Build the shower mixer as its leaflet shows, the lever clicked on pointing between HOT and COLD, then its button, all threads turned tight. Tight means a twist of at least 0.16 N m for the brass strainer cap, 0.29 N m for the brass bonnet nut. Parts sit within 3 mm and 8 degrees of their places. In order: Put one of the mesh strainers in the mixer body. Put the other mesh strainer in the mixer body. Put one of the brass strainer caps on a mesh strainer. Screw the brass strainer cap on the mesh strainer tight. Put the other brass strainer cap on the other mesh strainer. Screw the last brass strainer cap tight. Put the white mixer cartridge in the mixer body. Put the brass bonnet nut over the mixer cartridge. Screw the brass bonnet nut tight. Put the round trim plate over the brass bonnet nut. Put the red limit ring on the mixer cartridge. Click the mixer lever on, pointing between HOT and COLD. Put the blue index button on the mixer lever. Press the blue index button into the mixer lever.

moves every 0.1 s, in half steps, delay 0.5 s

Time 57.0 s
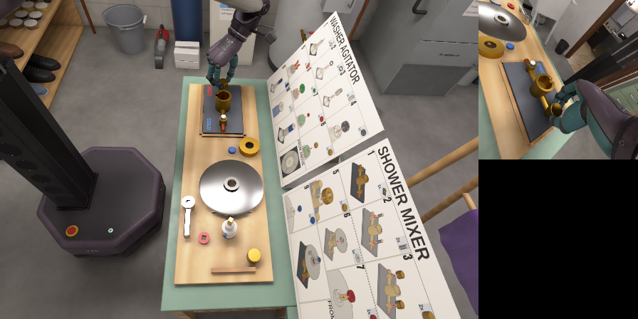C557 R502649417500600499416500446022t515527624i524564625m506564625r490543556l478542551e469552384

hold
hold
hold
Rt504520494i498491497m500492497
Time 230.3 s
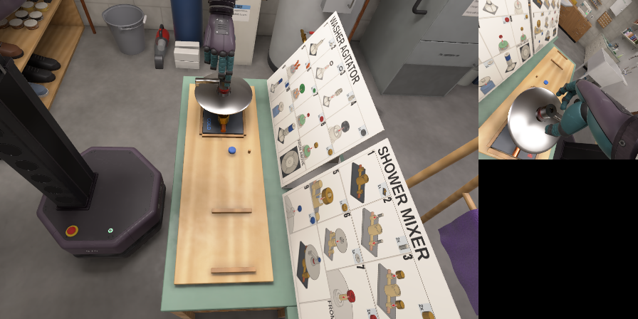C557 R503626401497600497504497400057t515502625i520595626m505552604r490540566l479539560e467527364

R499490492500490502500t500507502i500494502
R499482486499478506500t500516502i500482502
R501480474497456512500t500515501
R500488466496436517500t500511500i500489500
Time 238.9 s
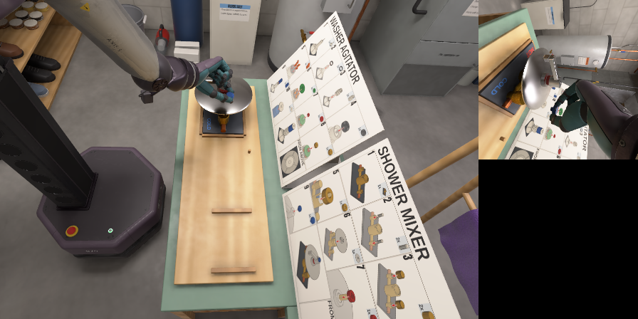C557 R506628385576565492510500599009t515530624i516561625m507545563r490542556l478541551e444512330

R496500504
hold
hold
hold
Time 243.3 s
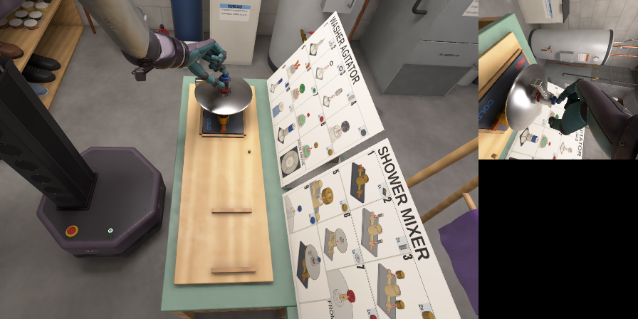C557 R501626395576563487517500599019t515523624i515571625m507544574r490540566l479539560e450512336

R494476501t500481500i502520500
R478450504t500471500i503536498e484442506
R461422510498500502500t500473499i504539494e472422505
R443410512t500482498i501518497e464414504
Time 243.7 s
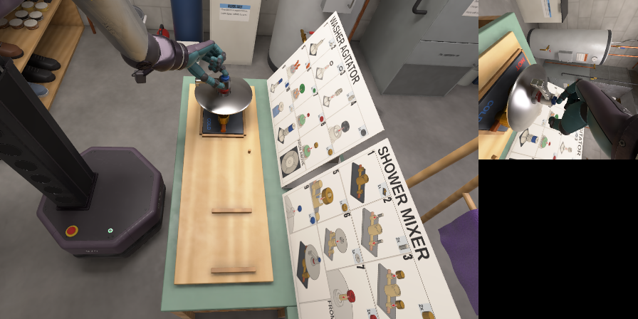C557 R501627395577562487517499599019t515523624i514571625m507544574r490540566l479539560e450514335

R435412511i499501500
R443430510i498495502
R457448508
R472468505
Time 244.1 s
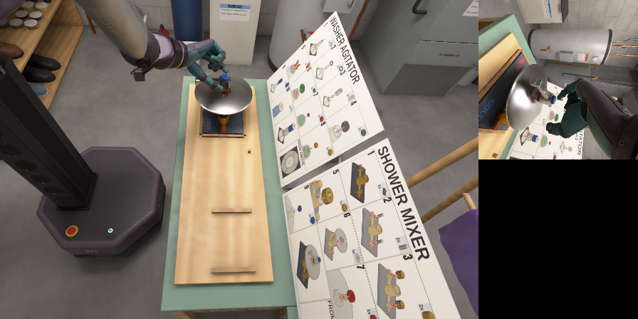C557 R501625395576563487517500599047t515506625i516591626m507544574r490540566l479539560e449511336

hold
R492492501
hold
hold
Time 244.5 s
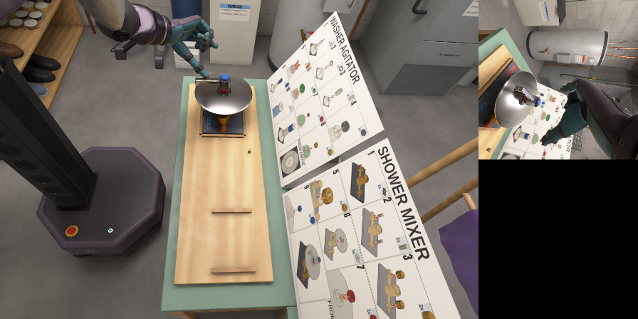C557 R492612396576564487517500598073t515488623i516607623m507544574r490540566l479539560e444498336

hold
hold
hold
hold
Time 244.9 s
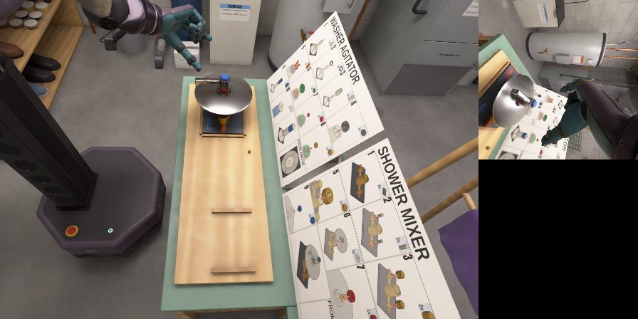C557 R489608397576564486517500598072t515488623i516606623m507544574r490540566l479539560e442494337

hold
hold
hold
hold
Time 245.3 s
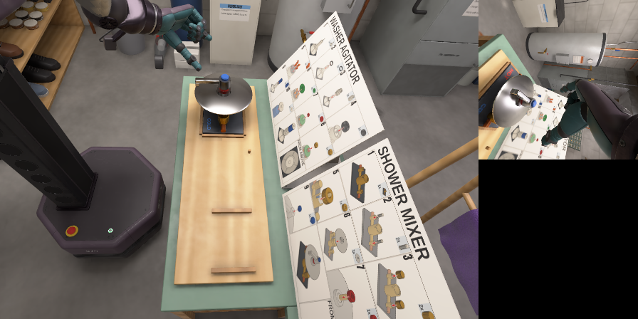C557 R489608397576564486517500598072t515488623i516606623m507544574r490540566l479539560e442494337

hold
hold
hold
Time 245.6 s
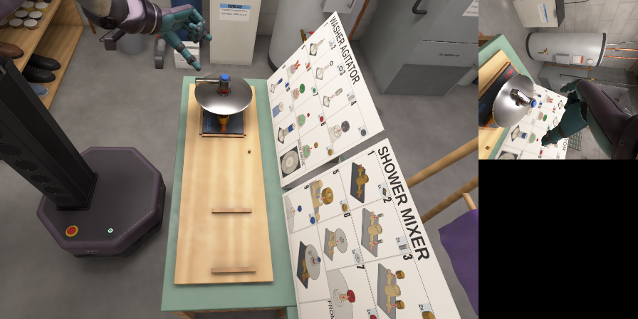C557 R489608397576564486517500598072t515488623i516606623m507544574r490540566l479539560e442494337

hold
hold
hold
hold
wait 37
done
